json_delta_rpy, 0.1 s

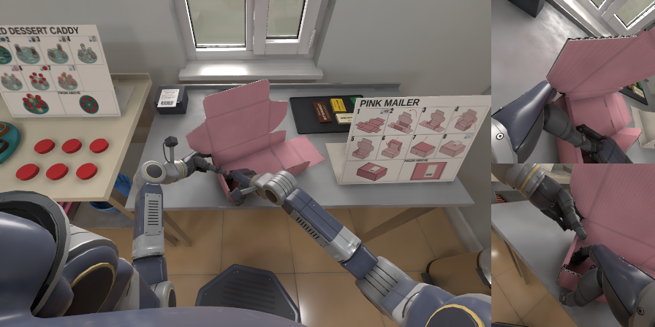R 398 108 779, -16 30 -94, 83 56 4, 68, tips 15 5 124, 24 88 126, 7 89 125, -9 40 66, -21 39 60. L 473 170 834, 23 -89 -39, -83 -39 41, 96, tips 15 12 123, 24 -106 124, 6 -106 126, -10 -40 66, -22 -39 60. Base. Head 10 57. Camera 100 12 1429, 54 10 -83, 18 -98 0

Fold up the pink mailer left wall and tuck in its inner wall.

{"right": {"grip": 0.76, "index": {"index_x": -0.2, "index_y": 0.4, "index_z": -1.1}, "middle": {"middle_x": -0.2, "middle_y": -1.0, "middle_z": -0.5}}, "left": {"position": {"x": -1.9, "y": -0.4, "z": -4.3}, "rotation": {"roll": 1.0, "pitch": -1.9, "yaw": 0.8}}}
